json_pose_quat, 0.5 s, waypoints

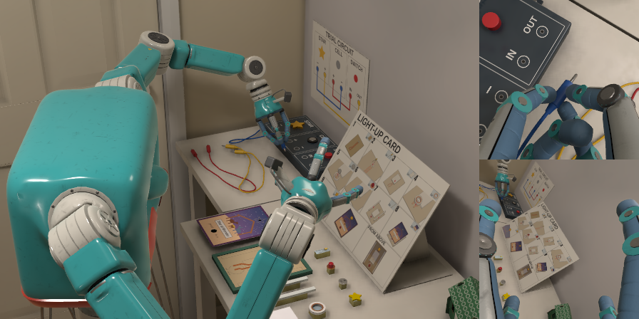R 438 -194 432, 32 94 -11, 94 -33 -12, 126, tips 0 -73 123, 72 0 123, 0 72 123, -72 0 123. L 425 598 88, 36 -38 -85, 2 -91 42, 0, tips 0 18 123, 13 0 125, 0 17 79, -7 0 125. Base. Camera 290 -1390 1159, 1 87 -50, 100 -2 -2
{"right": {"position": [0.438, -0.194, 0.432], "rotation": [0.419, -0.632, -0.397, -0.517], "gripper": 0.126, "thumb": [0.000, -0.073, 0.123], "index": [0.072, 0.000, 0.123], "middle": [0.000, 0.072, 0.123], "ring": [-0.072, 0.000, 0.123]}, "left": {"position": [0.425, 0.598, 0.088], "rotation": [0.207, 0.961, 0.050, 0.175], "gripper": 0.000, "thumb": [0.000, 0.018, 0.123], "index": [0.013, 0.000, 0.125], "middle": [0.000, 0.017, 0.079], "ring": [-0.007, 0.000, 0.125]}, "base": [0.000, 0.000, 0.000]}

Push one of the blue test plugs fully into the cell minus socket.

{"right": {"position": [0.437, -0.195, 0.432]}, "left": {"position": [0.434, 0.609, 0.106], "rotation": [0.108, 0.963, -0.103, 0.224], "index": [0.005, 0.000, 0.122], "ring": [0.002, 0.000, 0.120]}, "base": [0.000, 0.000, 0.001]}
